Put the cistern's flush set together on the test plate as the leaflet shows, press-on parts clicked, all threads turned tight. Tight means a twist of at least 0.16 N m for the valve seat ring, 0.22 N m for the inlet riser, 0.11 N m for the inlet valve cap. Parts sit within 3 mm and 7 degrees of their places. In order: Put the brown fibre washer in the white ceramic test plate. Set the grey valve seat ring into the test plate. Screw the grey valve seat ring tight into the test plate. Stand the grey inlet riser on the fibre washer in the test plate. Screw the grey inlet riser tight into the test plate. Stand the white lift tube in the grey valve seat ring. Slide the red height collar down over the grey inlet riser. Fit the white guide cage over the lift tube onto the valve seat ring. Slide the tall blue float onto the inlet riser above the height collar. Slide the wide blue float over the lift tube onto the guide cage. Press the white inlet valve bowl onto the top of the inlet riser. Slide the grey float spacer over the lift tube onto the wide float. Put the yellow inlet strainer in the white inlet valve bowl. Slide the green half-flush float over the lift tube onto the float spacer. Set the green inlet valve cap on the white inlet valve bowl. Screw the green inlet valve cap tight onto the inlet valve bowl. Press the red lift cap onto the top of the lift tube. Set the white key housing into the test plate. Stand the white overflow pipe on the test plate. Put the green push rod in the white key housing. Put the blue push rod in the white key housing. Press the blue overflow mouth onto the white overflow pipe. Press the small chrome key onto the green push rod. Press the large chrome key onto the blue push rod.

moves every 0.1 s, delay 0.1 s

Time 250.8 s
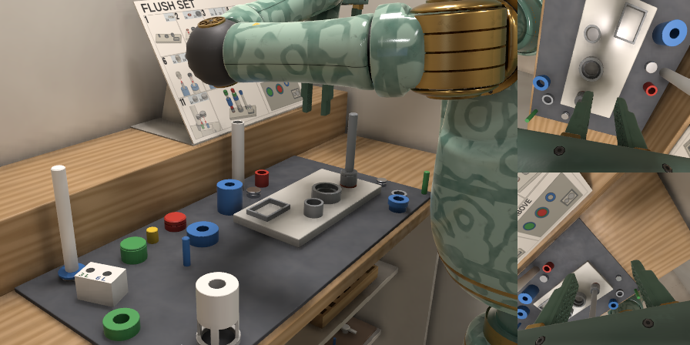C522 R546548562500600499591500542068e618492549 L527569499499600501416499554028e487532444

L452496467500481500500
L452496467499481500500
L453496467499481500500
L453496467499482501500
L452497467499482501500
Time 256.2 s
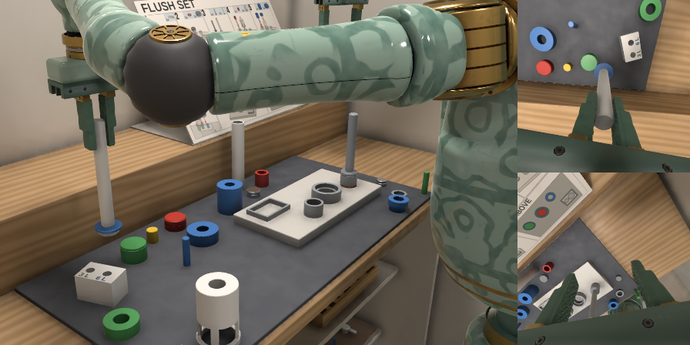C522 R546548562500600499591500542068e618492549 L446566445499600500426499433019e480527382

L548499528
L548499529
L548499529
L548500529
L548499528e495495525
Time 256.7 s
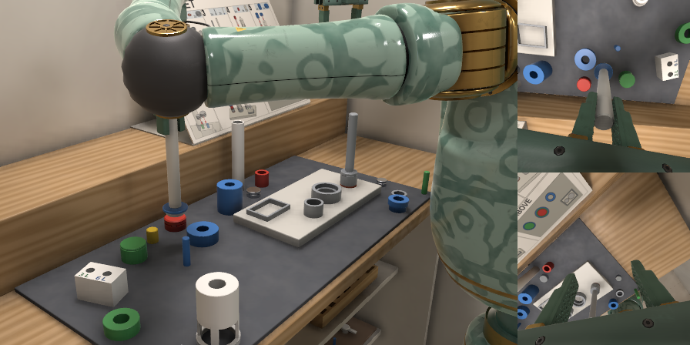C522 R546548562500600499591500542068e618492549 L470565459499600500426499433019e478527388

L548499528e496493530
L548499528
L548499528500500499500
L547500528
L546499528
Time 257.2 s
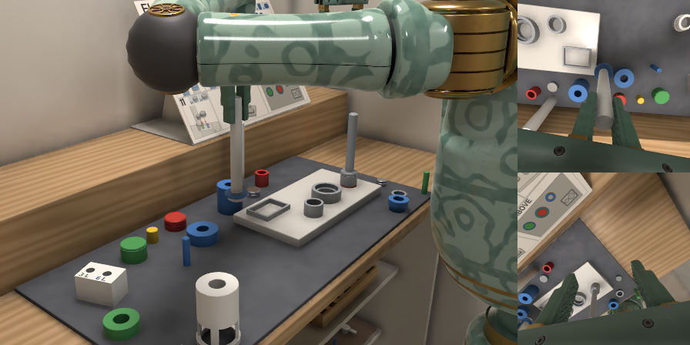C522 R546548562500600499591500542068e618492549 L495565473499600500426499433019e476524404

L547499528500500500500
L547499528
L548499528500500500500
L547499528
L546500528
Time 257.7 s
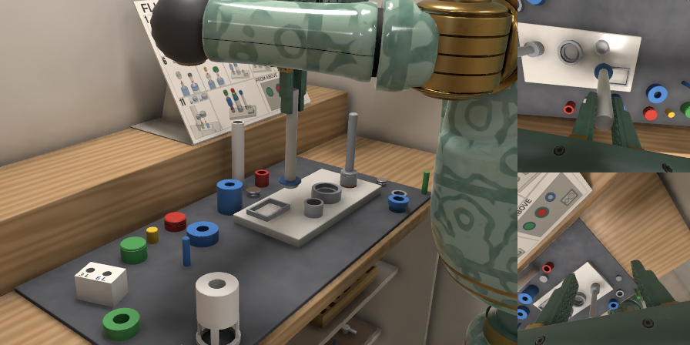C522 R546548562500600499591500542068e618492549 L519565487499600500426499433019e480520428

L538503523
L525508514
L513508507
L504504502
hold
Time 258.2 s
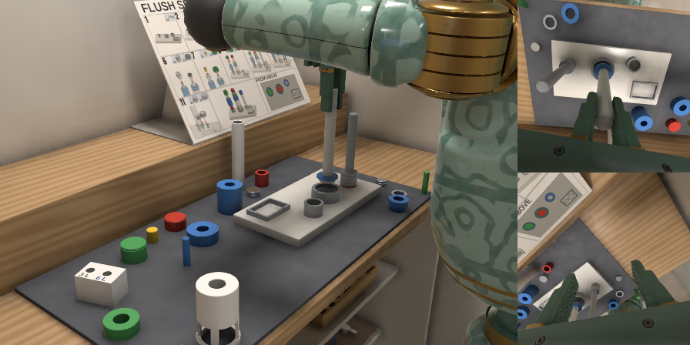C522 R546548562500600499591500542068e618492549 L536568497499600500426499433019e487520444

hold
hold
L500505499
L500511499500500501500
L500512499
L500510500
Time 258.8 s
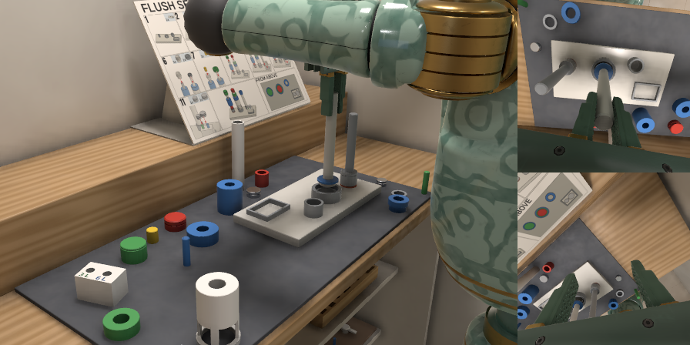C522 R546548562500600499591500542068e618492549 L536570497499600500426499432019e487522444

L500508500
L500507499
L501505499
L501504500
hold
